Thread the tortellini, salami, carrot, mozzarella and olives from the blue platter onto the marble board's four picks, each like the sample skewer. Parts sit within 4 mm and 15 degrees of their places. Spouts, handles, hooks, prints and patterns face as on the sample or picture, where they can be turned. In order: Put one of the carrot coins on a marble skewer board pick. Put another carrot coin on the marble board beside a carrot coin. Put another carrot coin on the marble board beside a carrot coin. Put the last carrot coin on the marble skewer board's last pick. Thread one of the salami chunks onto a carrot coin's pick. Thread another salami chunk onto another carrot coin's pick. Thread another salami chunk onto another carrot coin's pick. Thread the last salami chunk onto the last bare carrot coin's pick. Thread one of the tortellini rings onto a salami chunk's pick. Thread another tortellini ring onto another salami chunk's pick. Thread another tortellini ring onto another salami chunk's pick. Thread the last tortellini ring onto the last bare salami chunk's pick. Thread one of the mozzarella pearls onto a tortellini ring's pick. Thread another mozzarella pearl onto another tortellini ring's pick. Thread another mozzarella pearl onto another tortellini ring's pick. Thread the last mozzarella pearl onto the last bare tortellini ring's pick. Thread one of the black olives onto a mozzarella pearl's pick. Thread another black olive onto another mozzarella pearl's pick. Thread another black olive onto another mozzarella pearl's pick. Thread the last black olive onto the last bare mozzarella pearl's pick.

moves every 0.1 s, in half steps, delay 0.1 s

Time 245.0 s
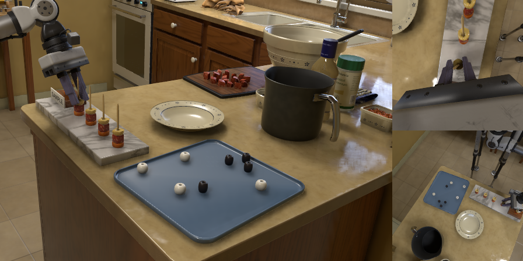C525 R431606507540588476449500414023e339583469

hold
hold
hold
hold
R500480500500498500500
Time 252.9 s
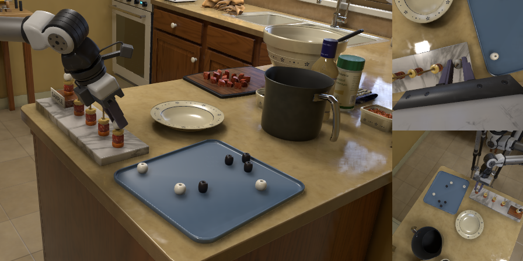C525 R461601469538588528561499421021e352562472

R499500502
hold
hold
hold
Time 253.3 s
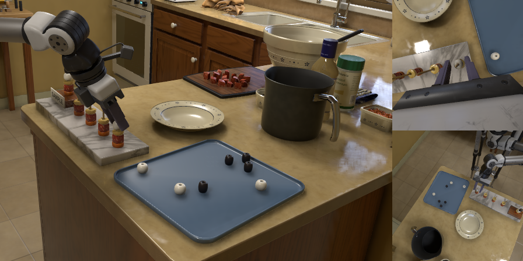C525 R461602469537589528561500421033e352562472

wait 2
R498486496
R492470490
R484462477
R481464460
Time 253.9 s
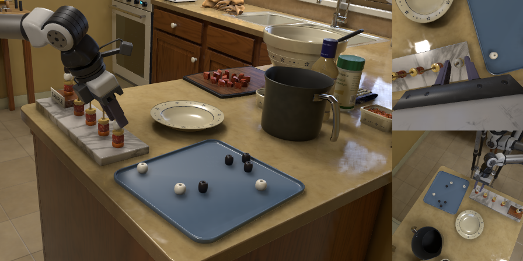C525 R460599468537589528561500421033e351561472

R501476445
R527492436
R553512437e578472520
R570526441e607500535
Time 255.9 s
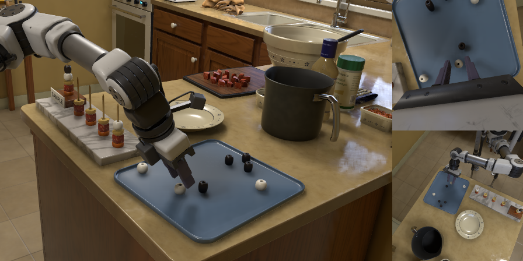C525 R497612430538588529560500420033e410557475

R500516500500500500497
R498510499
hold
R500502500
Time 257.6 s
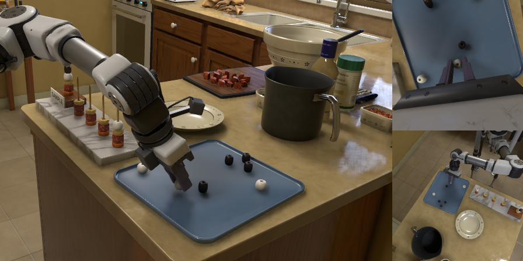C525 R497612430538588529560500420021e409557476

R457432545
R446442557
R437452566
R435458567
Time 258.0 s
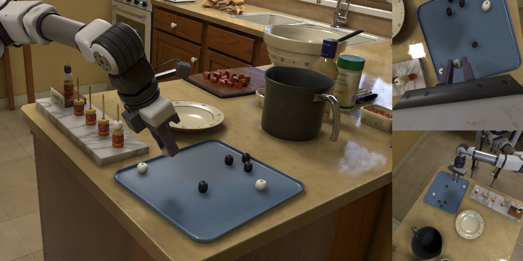C525 R489598439538588529560500420021e395553477

R432462567
R432464567e408528500
R432468570
R432470570
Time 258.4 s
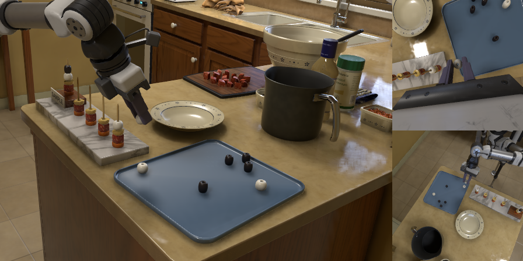C525 R476590451538588528560500420021e373557478

R431474572
R430478570
R431486569
R436496565
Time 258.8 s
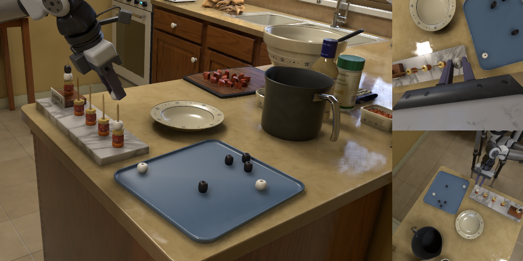C525 R459584468538588528560500420021e355564474

R453504548
R471510531
R487508515
hold
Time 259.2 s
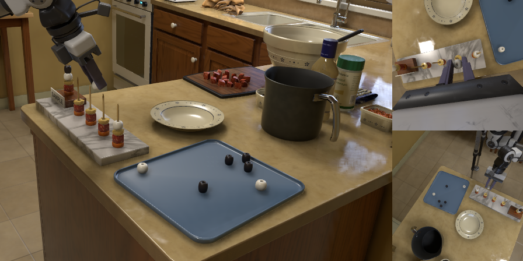C525 R448584479538588528560500420021e344571471

hold
hold
R507502505
R513504509
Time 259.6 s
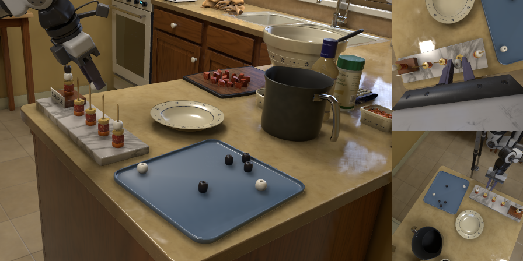C525 R448584480537588528560500420021e344571471

R516506511
R515508510
R508508506
R503508502
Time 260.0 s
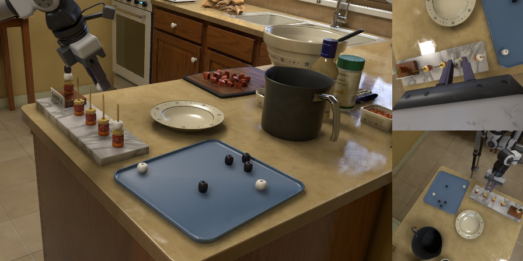C525 R450585482537588528560500420021e346571472

R502514501
R500522500
R499536502e496528502
R500552500
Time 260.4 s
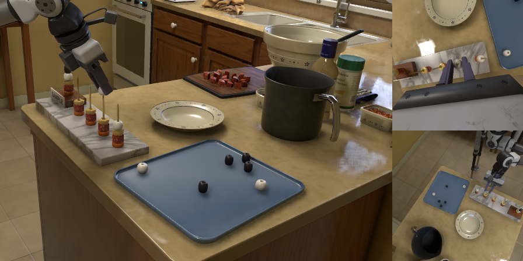C525 R451589482537588529560500420021e346573472

R500562500
R500560500
R500544500
R500524500500500500512
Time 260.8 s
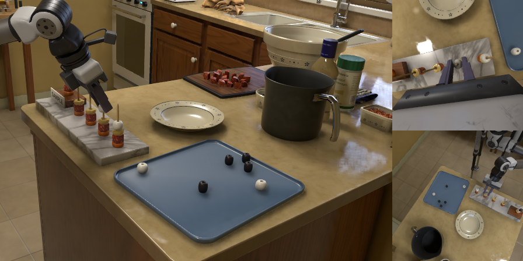C525 R451600482537588529560500420021e344580472

hold
R500500500
hold
hold
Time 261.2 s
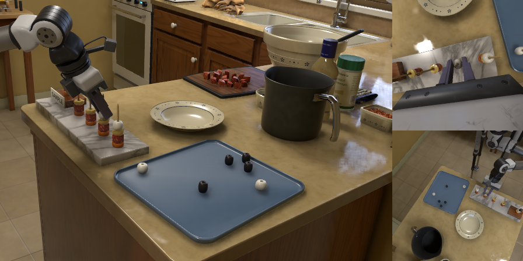C525 R451602482538588529561500420021e344581472

hold
hold
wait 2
R497484498
R491468492
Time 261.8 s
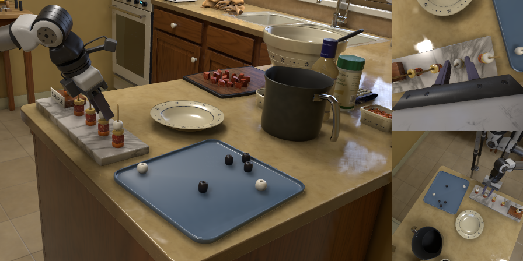C525 R451602482537588529560500420033e344581472

R482460473
R481460453
R503468436
R531480427
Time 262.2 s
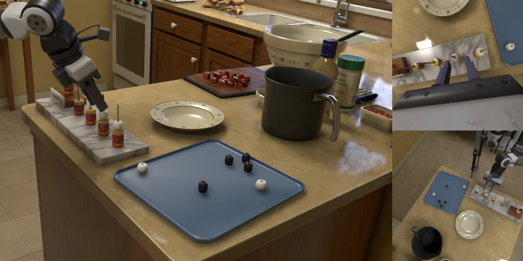C525 R448595477538588529560500420033e342577471

R557496425
R572508428
R580514434
R584516439
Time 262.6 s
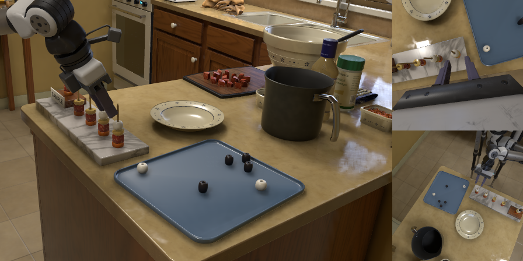C525 R458593461537588529561500420033e355567475

R590516448
R594518455e614476511
R595518464
R596520469
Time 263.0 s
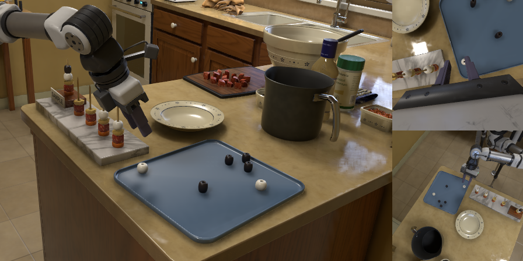C525 R478596449537588529561500420033e379559479

R600520474
R601520477500500500500
R601520480
R602520483
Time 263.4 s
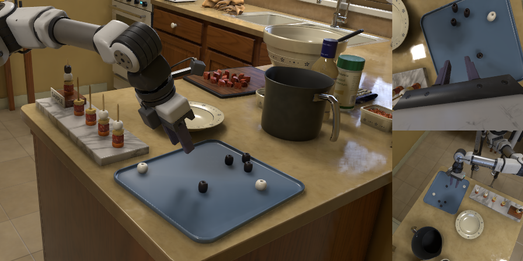C525 R499601443537588529561501421033e403556477

R602520486
R601520487
R597520489
R588518493
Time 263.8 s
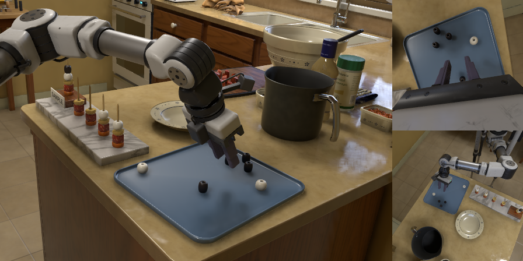C525 R521605439537588529561501421033e423558471

R569514494
R550510498
R526504501
hold
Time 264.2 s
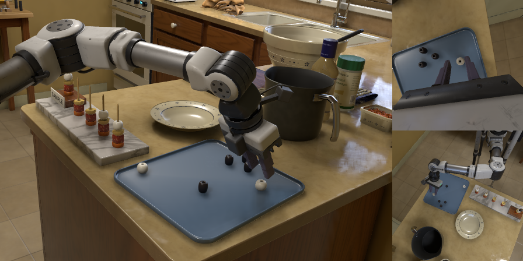C525 R536608438537588529561500421033e436560465

R499500502
hold
R499502502
R499512502
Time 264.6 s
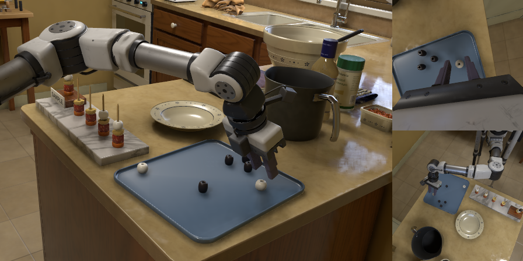C525 R537608438537588529561500421033e436561465

R498522499
R498528499
R500528500
R500524500
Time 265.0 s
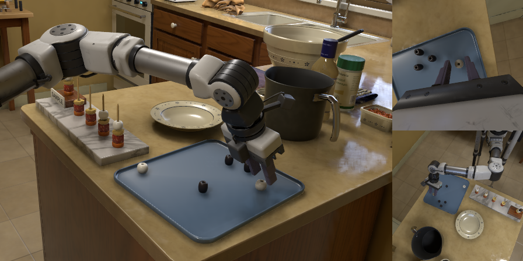C525 R537612438537588529561500420033e436563465

R500516500500500500497
R500508500
R500504500
R500502500500500500497
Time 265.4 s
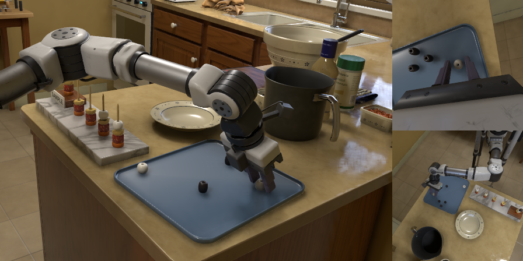C525 R537615438537588529561500421033e436564466

hold
R500500500500500500497
hold
R500500500500500500497
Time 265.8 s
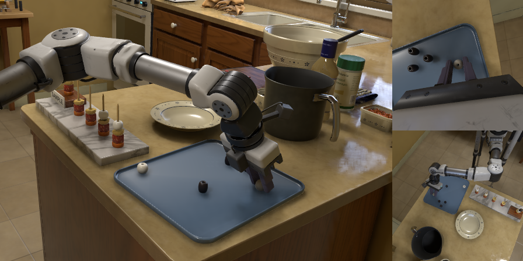C525 R537616438537588529561500421025e436564466

hold
R500500500500500500497
hold
hold
R500480500
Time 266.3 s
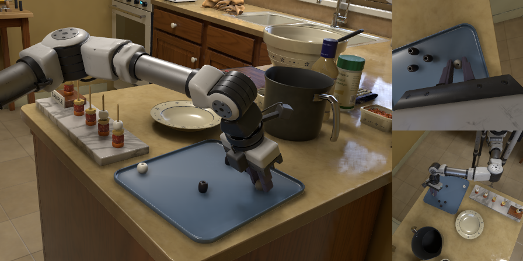C525 R537616438537588529561500421021e436564466

R496458502499500502497
R476442513
R455438527
R432444538
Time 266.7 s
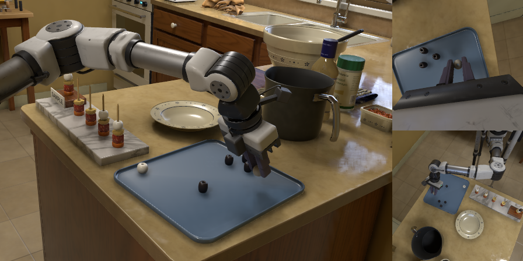C525 R534607440537588528561500421020e434561466

R418452545e416486537
R413460549e406492537
R409466551500500500500
R409470551
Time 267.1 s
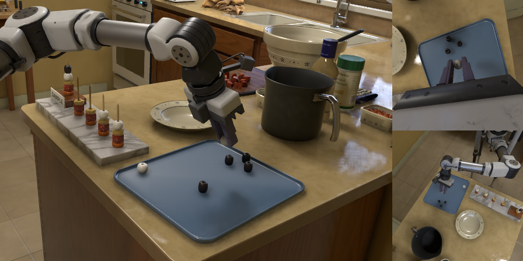C525 R516597449537588528561500420020e417557473

R409472551
R408476553
R406476552
R406478552
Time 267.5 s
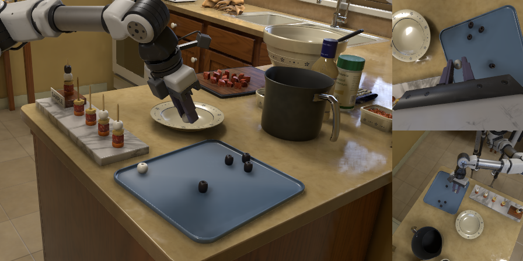C525 R499591459537588529560500420020e395556478

R406478552
R408480553500500500500
R408482553e404530492
R405484553
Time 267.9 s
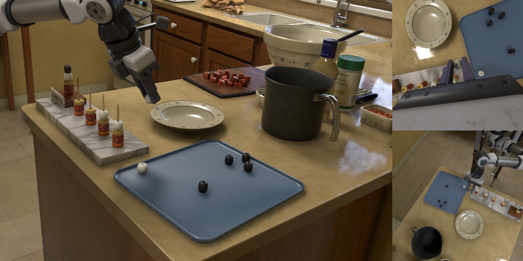C525 R476586472538588529560500420020e372559478

R405484553
R405486553
R406490552
R409498551
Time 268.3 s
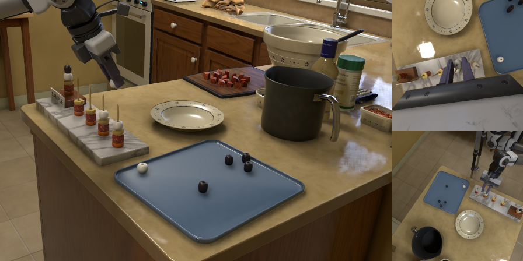C525 R455583483538588528560500420020e352566474

R415504549
R435508538
R456510525
R479508512
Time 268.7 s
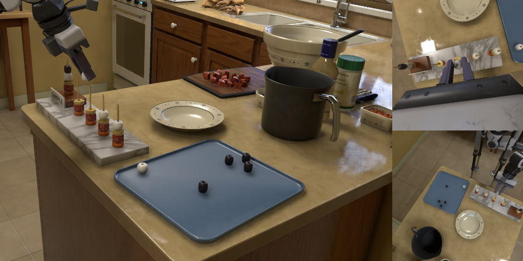C525 R439584492538588528560500420020e337573467

hold
R500500500
hold
hold
R507500505
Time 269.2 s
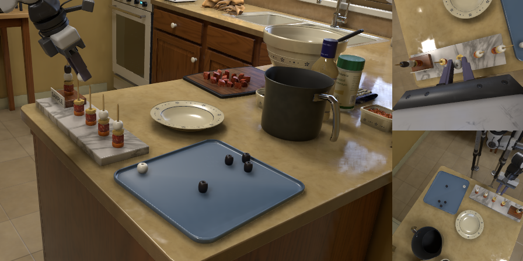C525 R437584493537588528560500420020e335574466

R513502509
R516506511
R516508511
R510510507
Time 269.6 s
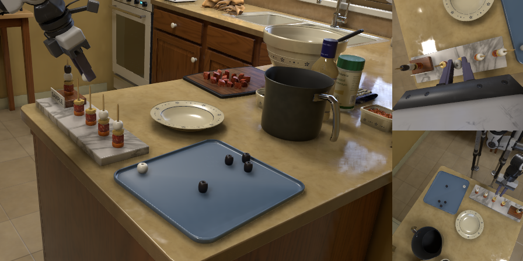C525 R440585495537588528560500420020e337574467

R505512503
R502514501
R500520500
R498536499
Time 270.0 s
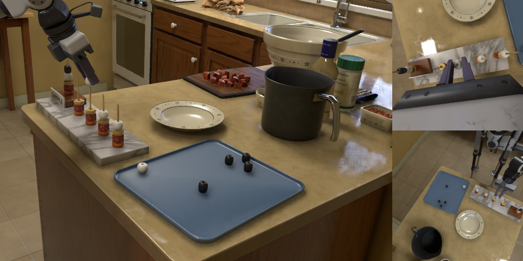C525 R441588496537588528560500420020e338575468

R500554500e491538499
R499562502e489546498
R499560502
R500544500
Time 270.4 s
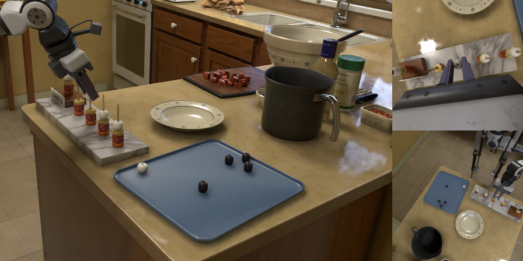C525 R441599496538588529560500420020e336582467

R500524500500500500513
hold
R501500503
hold
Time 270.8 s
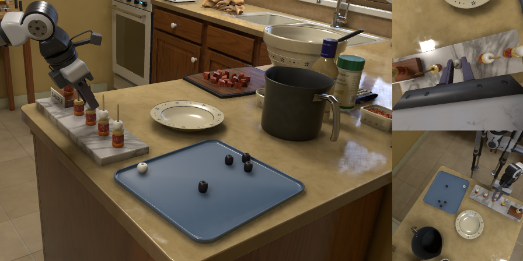C525 R441603496538588528560500420021e335585467

hold
hold
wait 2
R496484495
R491470489500504500500
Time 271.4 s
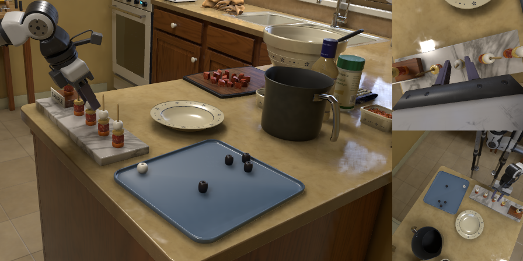C525 R441602496537588528560500420033e336585467

R482462473500510500500
R479460454500518500500
R496470432500524500500
R520484419499530502500
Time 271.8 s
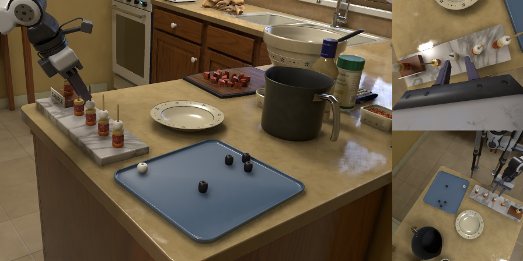C525 R437594489540588525552500415033e333583465

R540500418499534502500
R549512425498534499500
R555518431498534499500
R557520432500536500500
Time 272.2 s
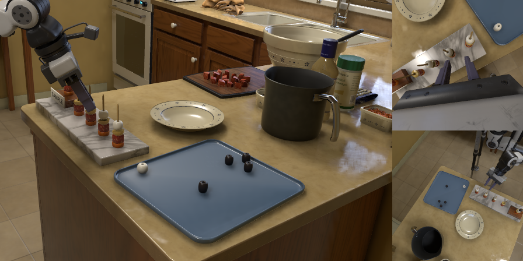C525 R446595472545588514530500405033e337583468

R558520433500536500500
R560522434498536499500
R563524437498536499500
R568526437500534500500
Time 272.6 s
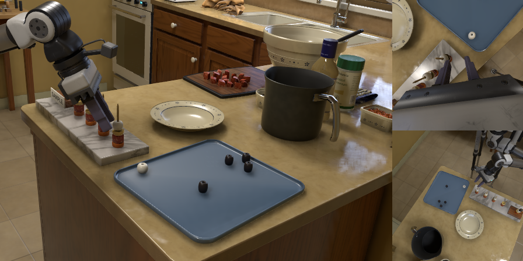C525 R459599457547588501504500400033e349584475

R574530446500532500500
R573532458500528500500e582516525
R557528474500520500500
R540520488501512498500
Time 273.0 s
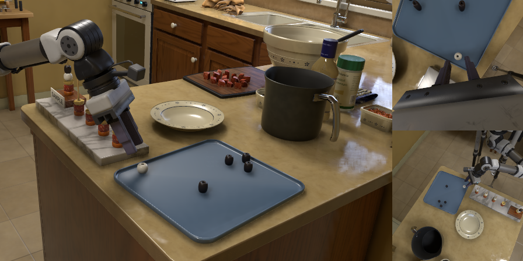C525 R474606447545589491481500402033e366586481

R519508496
hold
hold
hold
R499512502
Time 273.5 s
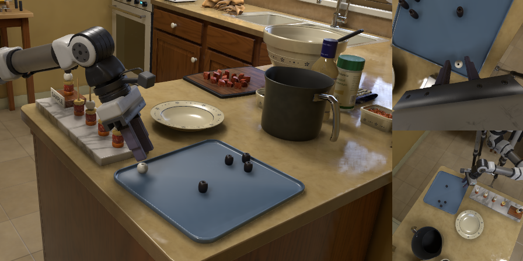C525 R478608446546588490478500402033e371587482

R498524503
R499530504
R501530503
R500524500
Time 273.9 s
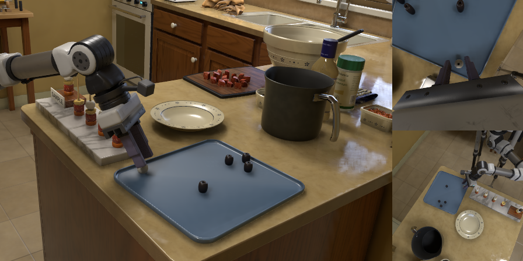C525 R478613447546588490478500402033e370590482

R498516499498500499497
R498510499
R500506500
hold
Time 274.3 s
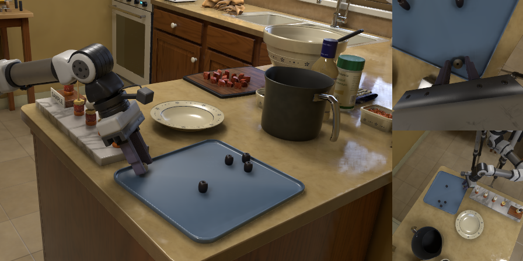C525 R477616447546588489478500402030e369592481

R500500500502500501497
hold
R500500500500500500497
hold
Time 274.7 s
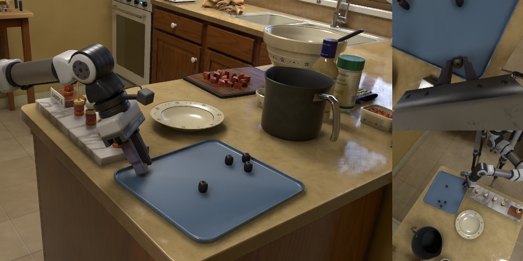C525 R477616446546588490478500402024e369592481

R499500502500500500497
hold
R500500500500500500497
hold
R500496500
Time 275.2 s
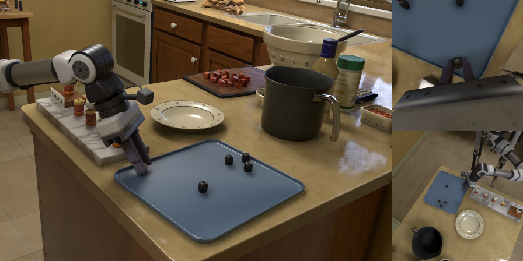C525 R477616447546588490478500402021e369592481

R500482500
R499462502499498502500
R494436508499492502500
R489416516500484500500
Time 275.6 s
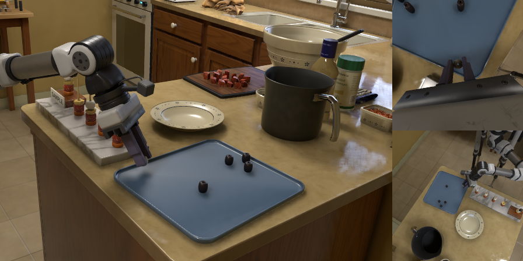C525 R477610447545588490479499402021e370590482

R476412532500478500500
R463418547500476500500
R452428559500472500500
R446438565500470500500
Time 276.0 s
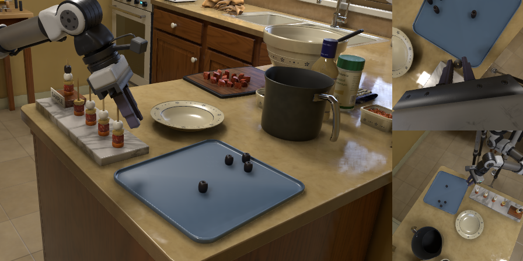C525 R472594453547588496493500400021e366579480

R442448570500468500500
R439456574500468500500
R434466578500466500500e444492476
R433478580500466500500e448502476
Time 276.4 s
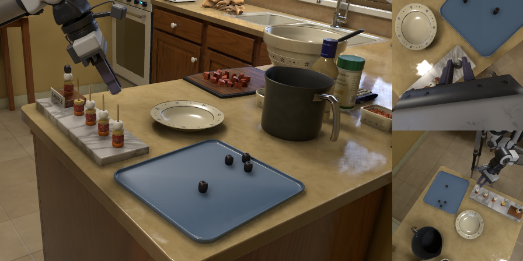C525 R458581470546588509519499402021e353573476

R433490580502468501500
R432498582502468501500
R432506582500468500500
R432514582500470500500
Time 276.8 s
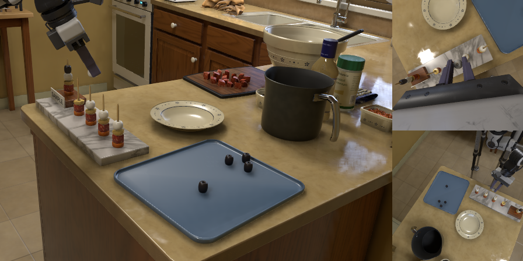C525 R443579488543588520543499410021e342574470

R435520577501474503500
R440522570501478503500
R454518553500486500500
R471512536500492500500
